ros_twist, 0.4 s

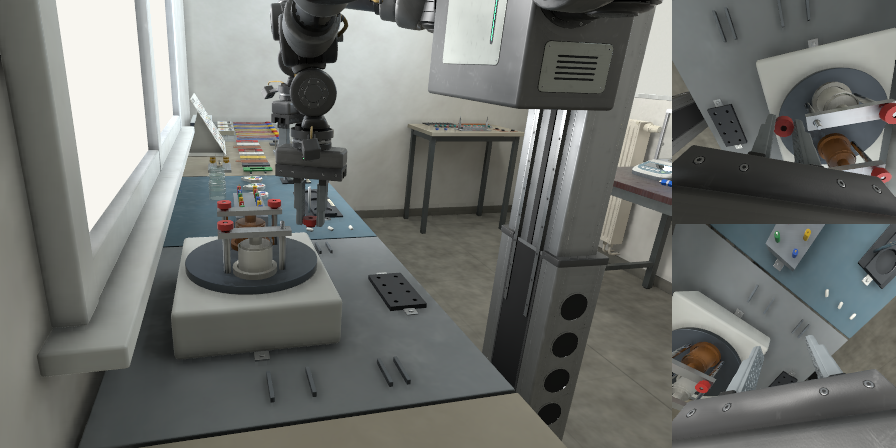R 419 -261 247, 0 0 -100, -62 -78 0, 60. L 430 81 200, 0 0 -100, 92 -40 0, 24. Base. Camera 554 829 454, -21 -92 -33, -98 21 4

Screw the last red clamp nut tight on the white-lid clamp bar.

right_twist: {linear: {x: 0.000, y: 0.000, z: 0.000}, angular: {x: 0.00, y: 0.00, z: 0.00}}
right_gripper: {position: 0.060}
left_twist: {linear: {x: 0.096, y: -0.031, z: 0.044}, angular: {x: 0.00, y: 0.01, z: 0.35}}
left_gripper: {position: 0.016}
cmd_vel: {linear: {x: 0.000, y: 0.000}, angular: {z: 0.000}}
